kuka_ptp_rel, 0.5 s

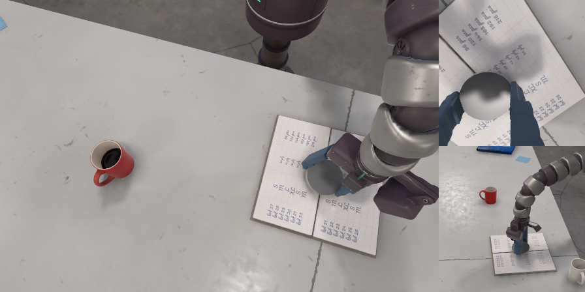R joints -83 27 10 7 -1 23 46, 272 665 923, -2 6 -100, -30 95 7, 86. Torso joints 323. Camera 568 662 1573, -12 -34 -93, -89 45 -5

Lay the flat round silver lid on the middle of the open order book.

PTP_REL {A1 -1.77, A2 0.87, A3 0.97, A4 -0.62, A5 0.46, A6 -0.06, A7 -1.09}
GRIP(76.1)
